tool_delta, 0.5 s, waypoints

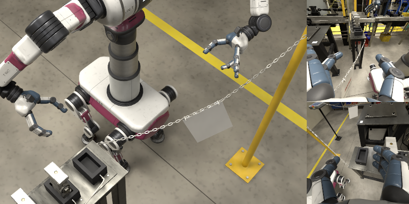R -305 1289 779, 78 52 -35, -46 9 -89, 85, tips 0 -57 145, 23 46 147, 0 46 147, -23 46 147. L 296 1297 1089, -76 30 -58, -60 5 80, 85, tips 0 56 146, 23 -103 129, 0 -46 147, -23 -103 129. Camera 1552, 3 83 56, 100 -4 0

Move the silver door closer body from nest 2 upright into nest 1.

R483599525475489507481t500510500i500491500m500491500r500491500 L500500500500500500465t500485499i500501500m500522500r500501500
